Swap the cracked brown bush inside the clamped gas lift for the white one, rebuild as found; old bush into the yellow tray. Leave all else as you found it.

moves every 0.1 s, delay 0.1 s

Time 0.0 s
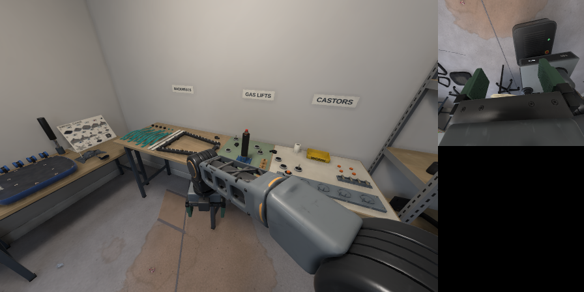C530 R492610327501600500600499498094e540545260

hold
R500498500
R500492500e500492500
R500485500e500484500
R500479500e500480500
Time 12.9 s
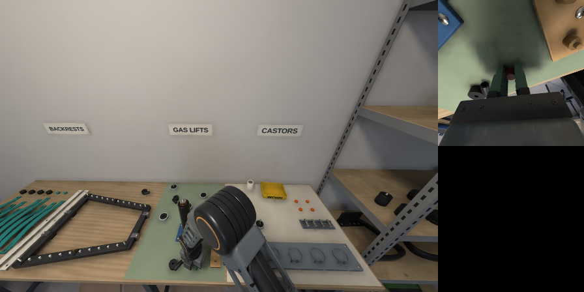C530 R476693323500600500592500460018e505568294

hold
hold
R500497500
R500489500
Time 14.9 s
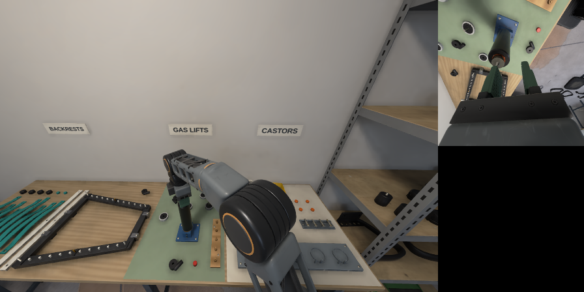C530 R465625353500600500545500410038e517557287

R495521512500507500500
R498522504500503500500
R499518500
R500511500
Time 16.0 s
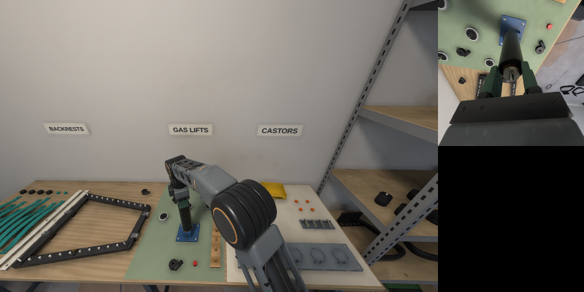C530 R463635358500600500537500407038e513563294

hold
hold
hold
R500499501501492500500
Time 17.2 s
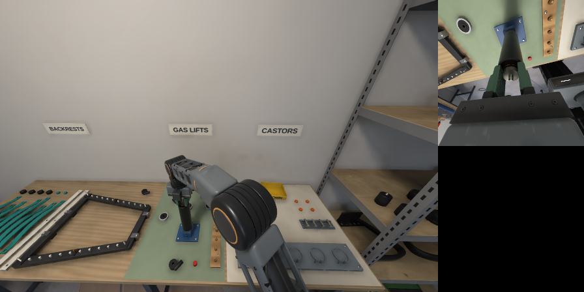C530 R463635358500600500600500495026e513563294

R500498501501448500500
R500498501501449500500
R500498501500449500500
R500498501500449500500
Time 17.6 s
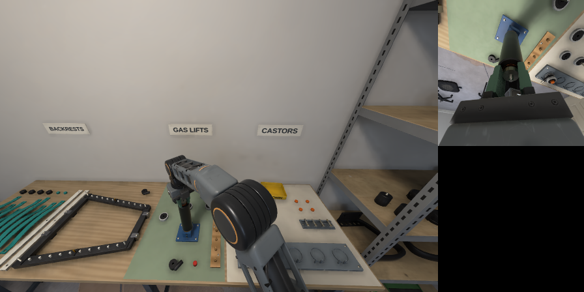C530 R463635357500600500574500567026e513562293

R500498501501449500500
R500498501501450500500
R500498501501450500500
R500498501501449500500
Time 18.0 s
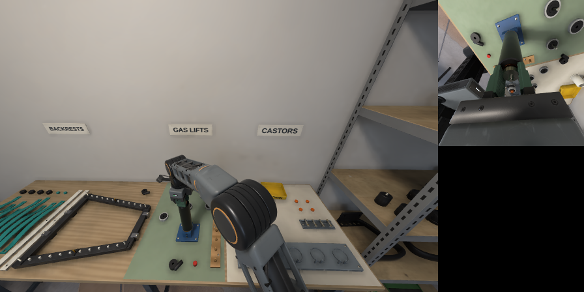C530 R463635357500600499506501600026e513563293

R500497500501449500500
R500497500501449500500
R500497500501449501500
R500497500501449501500
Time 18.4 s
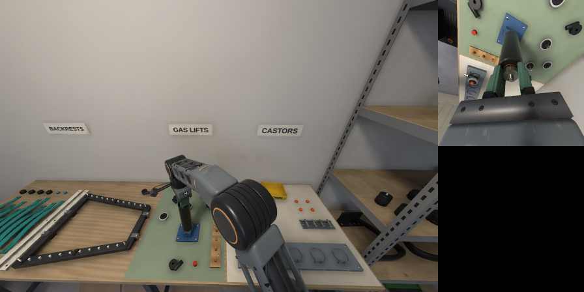C530 R463635357501600500435501576026e513562293

R500497500501449500500
R500497500500449500500
R500497500500449500500
R500497500500458500500
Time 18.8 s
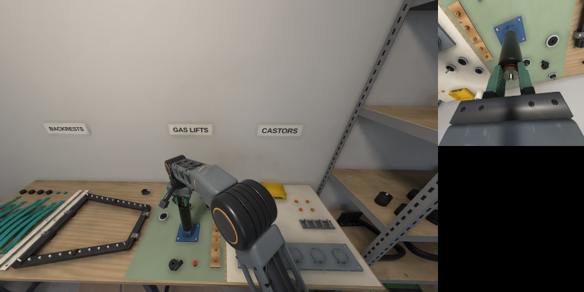C530 R463635357500600500400500508026e513562293

R500497500500477500500
hold
hold
R500500500
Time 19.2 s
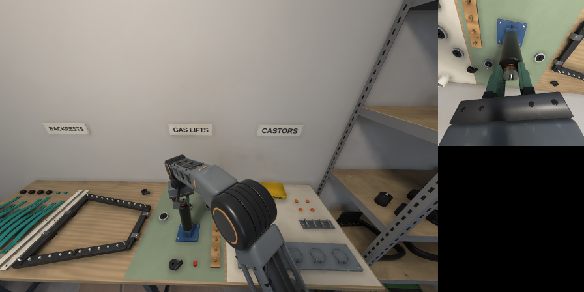C530 R463635357500600499405500469026e513563293

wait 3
R500499500500500500510
R500498500500503500506
R500497500500509500500
R500497500500527500500
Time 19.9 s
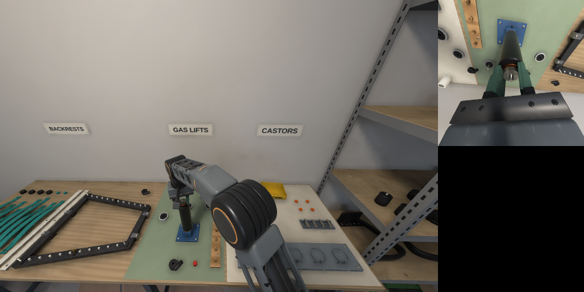C530 R463635358500600500404500472031e513563293

R500500500500546500500
R500501500500554500500
R501501500500554500500
R501500500500554500500
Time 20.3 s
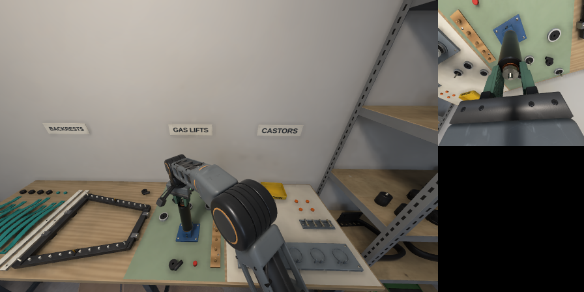C530 R463635358500600500408500538032e513562293

R500500500500555500500
R500500500500555501500
R500500500500555501500
R500500500499555500500
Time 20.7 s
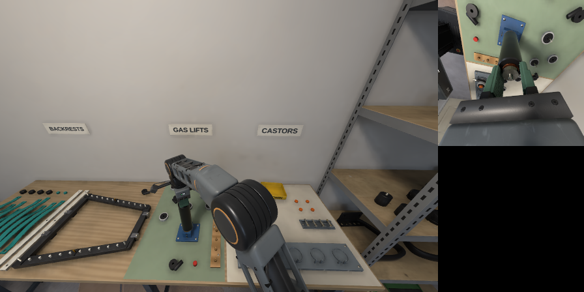C530 R463635358500600500467500594032e513562293

R500500500499555500500
R500500500500555500500
R500500500500555500500
R500500500500555500500
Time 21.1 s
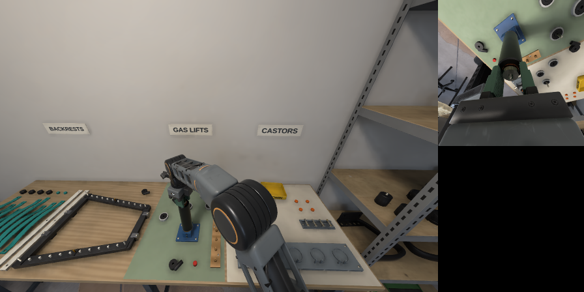C530 R463635358500600500548500588032e513562293

R500500500499555501500
R500500499500555501500
R501500500500555500500
R500500500499555500500
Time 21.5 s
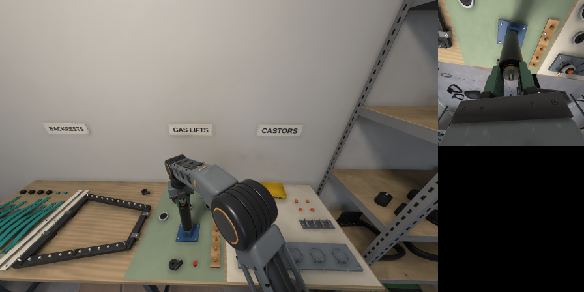C530 R463635358500600500597500523032e513562293

R500500500499555500500
R500500500500554500500
R500500500500554500500
R500500500500555500500
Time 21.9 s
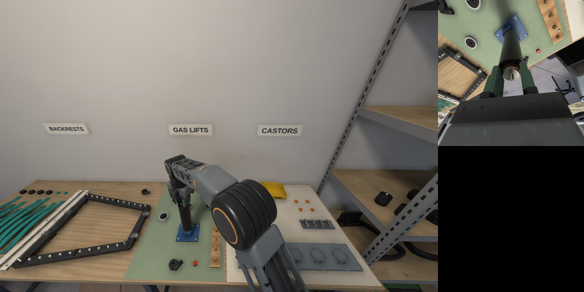C530 R463635358500600500582500443032e513563293

R500501500500555500500
R500501500500555501500
R500500500500555501500
R501499500500555500500
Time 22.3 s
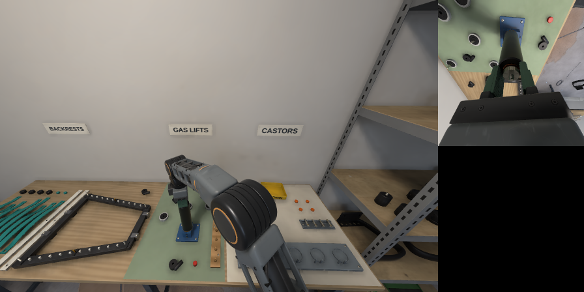C530 R463635358500600500513500401032e513562293

R500500500500550500467
R500500500500528500500
R500500500500502500500
R500500500500475500500
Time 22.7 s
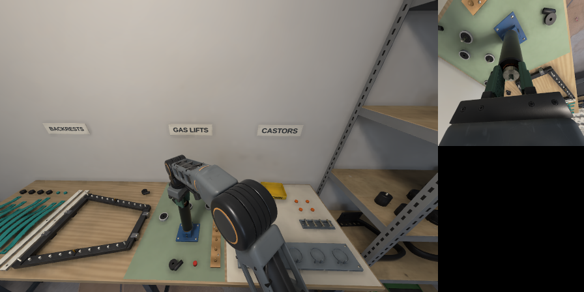C530 R463635358500600500459500409027e513562293

R500499500500455500500
R500499500500447500500
R500499500500445500500
R500499501500445500500
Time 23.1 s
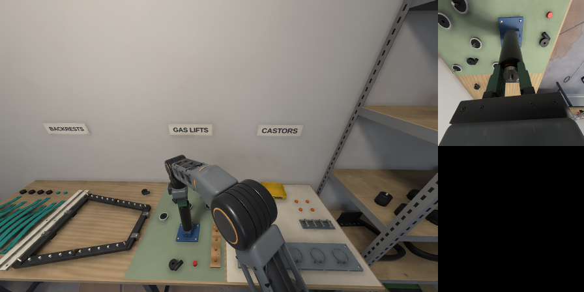C530 R463635357500600500524500403026e513562293

R500499501501445500500
R500499501501445500500
R500499501501445500500
R500499501501445500500
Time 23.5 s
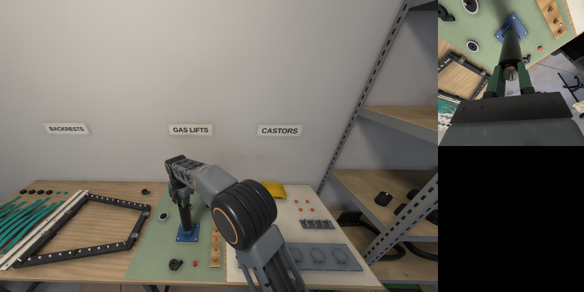C530 R463635357500600500588500453026e513562293

R500499501501445500500
R500499501501445500500
R500498501501445500500
R500498501500445500500
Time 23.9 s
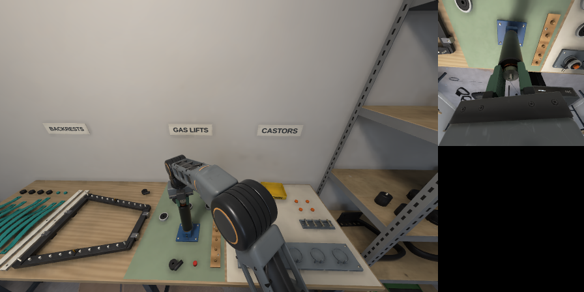C530 R463635357500600500594500534026e513562293

R500498501500445500500
R500498501501445500500
R499498501501445500500
R499498501501445500500
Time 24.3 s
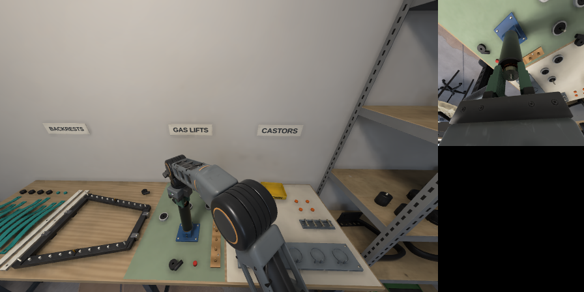C530 R463635357500600500537500593026e513562293

R499498501501445500500
R499498501501445500500
R500498500501446500500
R500497500501446500500
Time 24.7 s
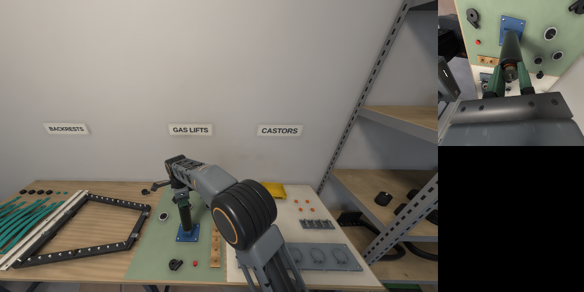C530 R463635358500600500456501590026e513563293

R500497500500445500500
R500497500500445500500
R500497500501445500500
R500497500501445500500
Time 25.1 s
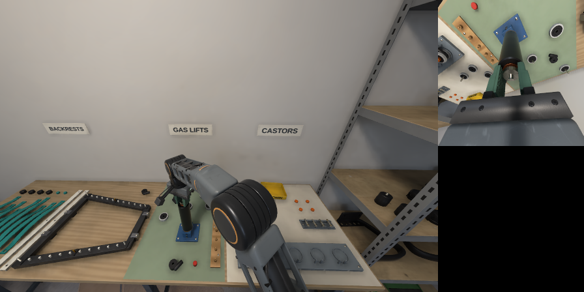C530 R463635357500600500404500528026e513562293

R500497500500449500500
R500497500500468500500
hold
hold
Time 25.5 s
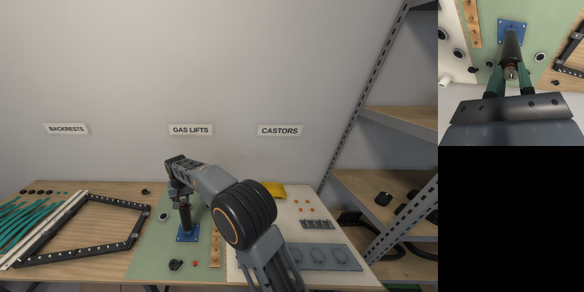C530 R463635358500600500405500469026e513562293

hold
R500500500500500500500
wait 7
R500499500500503500510
R500497500500509500507
R500497500500527501500
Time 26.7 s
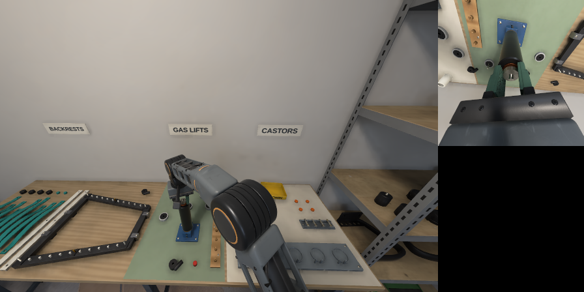C530 R463635358500600500404500471026e513563293

R500497500500545501500
R501500500499553500500
R500501500499555500500
R500500500500555500500
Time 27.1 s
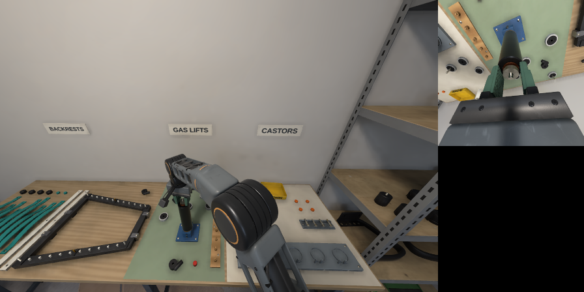C530 R463634358500600500404500528033e513562293

R500500500500555500500
R500500500499555500500
R500500500499555500500
R500500500500555500500
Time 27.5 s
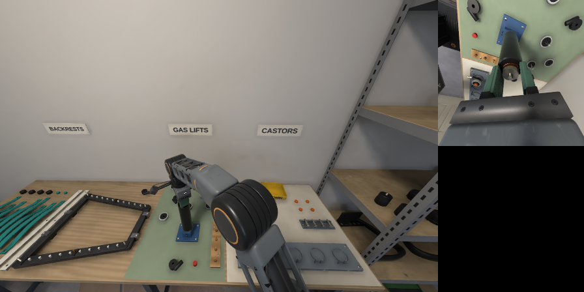C530 R463634358500600500457500590033e513562293

R500501500500554500500
R500500500500555500500
R501500500499555500500
R500500500499554500500
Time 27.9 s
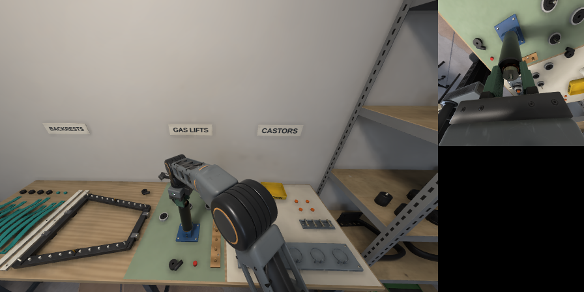C530 R463634358500600500539500592033e513562293

R500500500500555500500
R500500499500555500500
R500500499500555501500
R500500500500554501500
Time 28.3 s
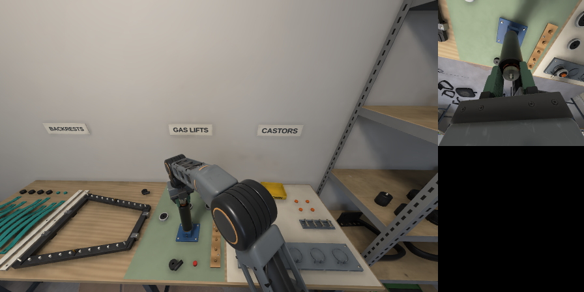C530 R463634358500600500595500533033e513562293

R501500501500555500500
R501500500499555500500
R500500500499555500500
R500500500500555500500
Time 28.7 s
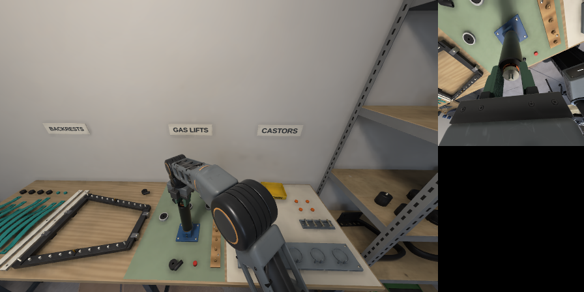C530 R463635358500600500588500452033e513562293

R500501500500555500500
R500500500500555500500
R500500500500554500500
R500500500500554500500
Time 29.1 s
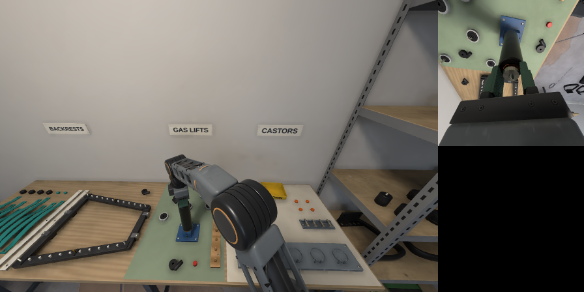C530 R463635358500600500523500403033e513562293

R500500500500551501467
R500500500500529501500
R500500500500502500500
R500500500500475499500
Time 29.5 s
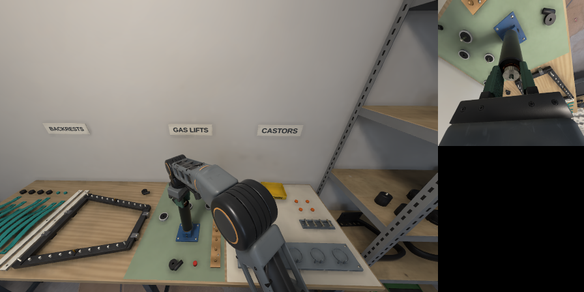C530 R463635358500600500458500409033e513562293

R500500500500455500500
R501499500500446500500
R501499500501445500500
R501499501501445500500
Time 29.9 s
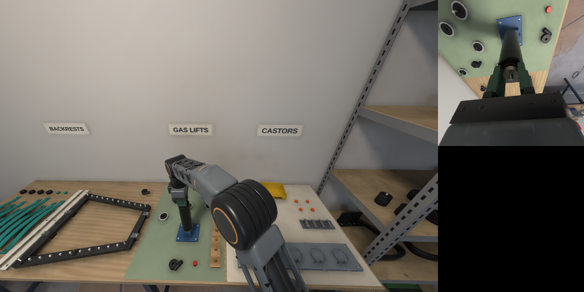C530 R463635358500600500514500401026e513562293

R501499501500445500500
R500499501501445500500
R500499501501445500500
R500499501501445500500
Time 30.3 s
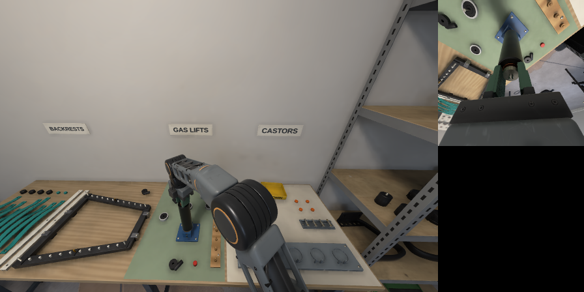C530 R463635357500600500583500444026e513562293

R500499501501445500500
R500499501501445500500
R500498501501445500500
R500498501501445500500
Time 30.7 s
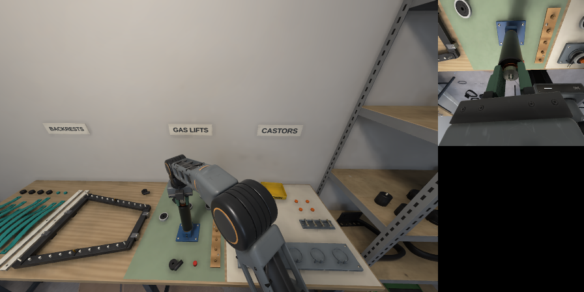C530 R463635357500600500597500524026e513562293

R500498501501446500500
R500498501501445500500
R500498501501445500500
R499498501501445500500
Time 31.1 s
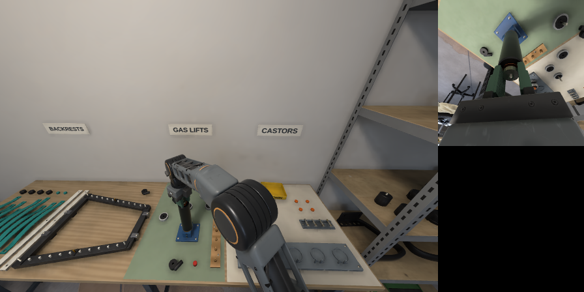C530 R463635357500600500547500588026e513562293

R499498501501445500500
R499498501501445500500
R499498501501445500500
R499497500501445500500
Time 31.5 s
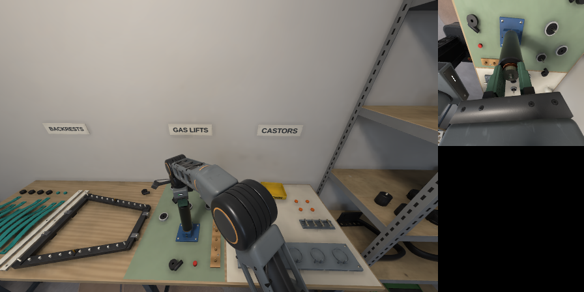C530 R463635358500600499466501594026e513562293

R500497500501445500500
R500497500501445500500
R500497500501446500500
R500497500500445501500
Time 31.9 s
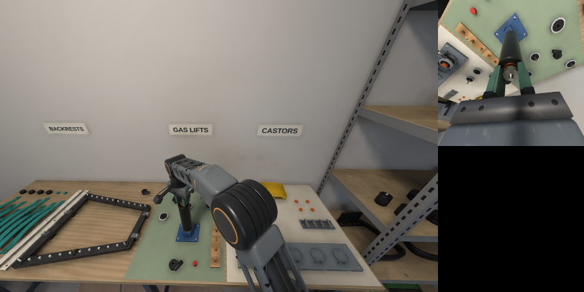C530 R463634358501600500407501538026e513562293

R500497500500449501500
R500497500501468500500
hold
hold
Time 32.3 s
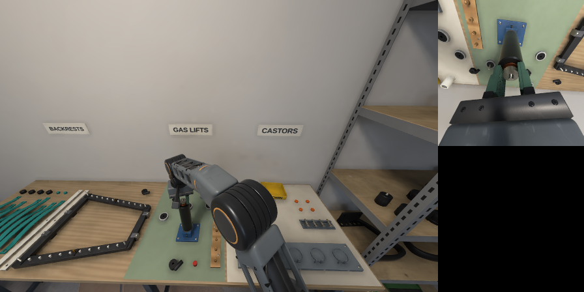C530 R463634358500600500404500470026e513562293

R500497500500500500500
hold
R500500500
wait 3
R500498500500503500510
R500497500500509500507
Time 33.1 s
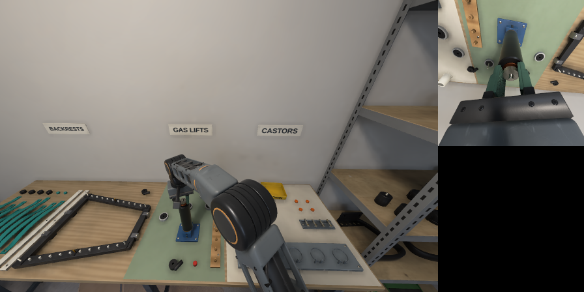C530 R463635358500600500405500469026e513562293

R500497500500527501500
R500498500500545501500
R501501500499553500500
R501501500499555500500
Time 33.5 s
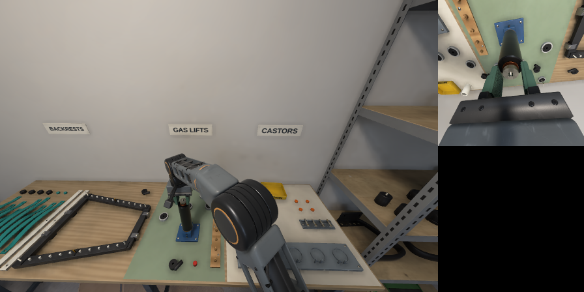C530 R462634358500600500400500508036e513562293

R500501500500555500500
R500500499500555500500
R500500499499555500500
R500500500499555500500
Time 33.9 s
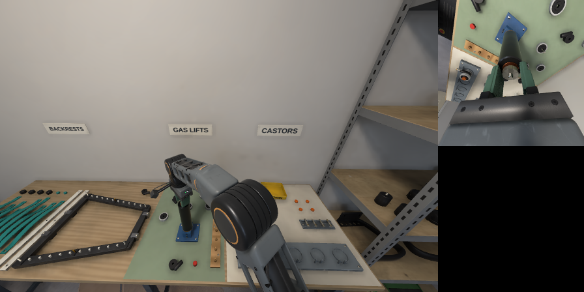C530 R463634358500600500439500580033e513562293

R500500501500555500500
R500500500500555500500
R500500499500555500500
R500500500500555500500
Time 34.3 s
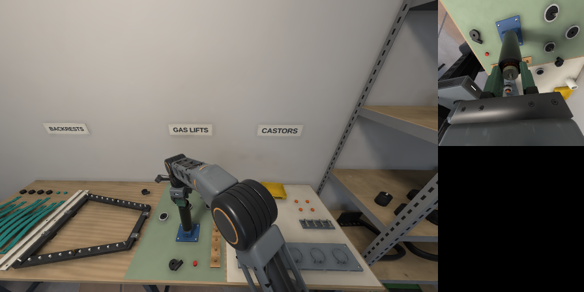C530 R463634358500600500519500598033e513562293

R500500500500555501500
R501500500500555501500
R501500500499555500500
R500500500499554500500
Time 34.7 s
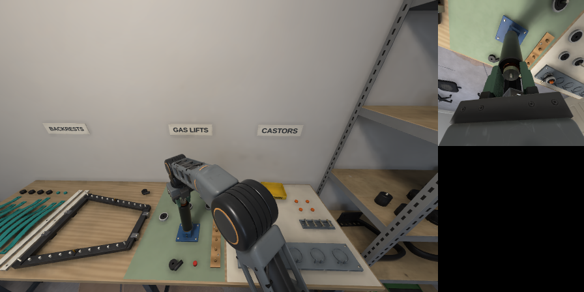C530 R463634358500600500586500552033e513562293

R500501500500555500500
R500500500500555500500
R500500500500554501500
R500500500500555501500
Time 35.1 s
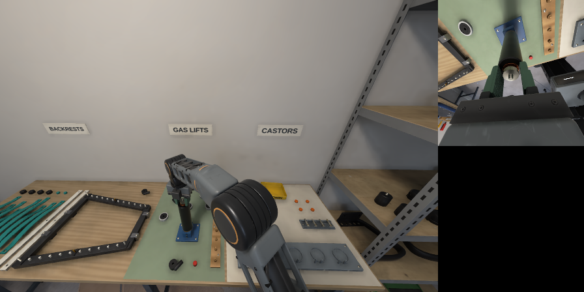C530 R463634358500600500596500471033e513562293

R500500500500555500500
R500500500499555500500
R500500500499554500500
R500500500500555500500
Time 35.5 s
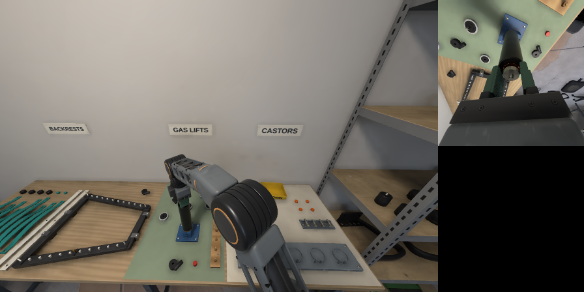C530 R463634358500600500542500409033e513562293

R500500500500555500500
R500500500500550500467
R500500500500529500500
R500500500500502500500
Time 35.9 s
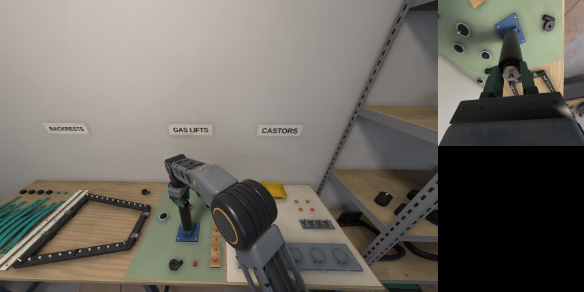C530 R463634358500600500464500407033e513562293

R500500500500474500500
R501500500500454500500
R501500500500447500500
R501500500500446500500
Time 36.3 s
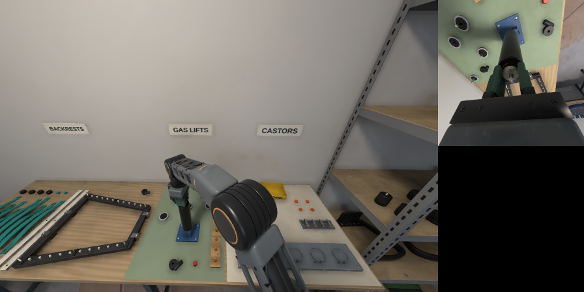C530 R463634358500600500493500400027e513562293

R501500501501445500500
R501499501501445500500
R500499501501445500500
R500499501501445500500
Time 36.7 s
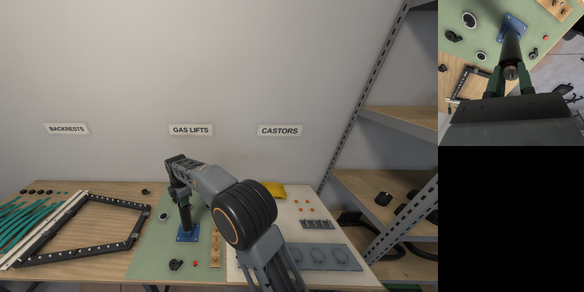C530 R463634358500600500569500428027e513562293

R500499501501445500500
R500499501501445500500
R500499501501445500500
R500499501501445500500
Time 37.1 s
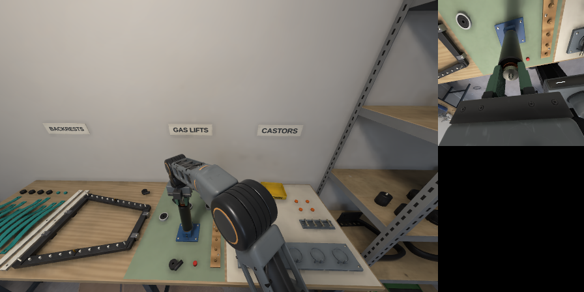C530 R463634357500600500600500503027e513562293

R500499501500445500500
R500499501500445500500
R500498501501445501500
R500498501501446500500
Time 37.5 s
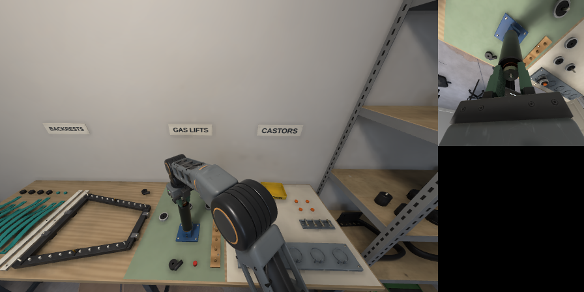C530 R463634357500600499564500577027e513562293

R499498501501445500500
R499498501500445500500
R499498501501445500500
R499498501501445500500
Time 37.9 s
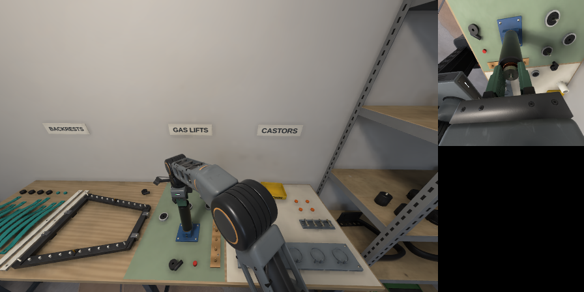C530 R463634358500600499486501599027e513562293

R500498500501445500500
R500498500501445501500
R500498500500445500500
R500498500501446500500
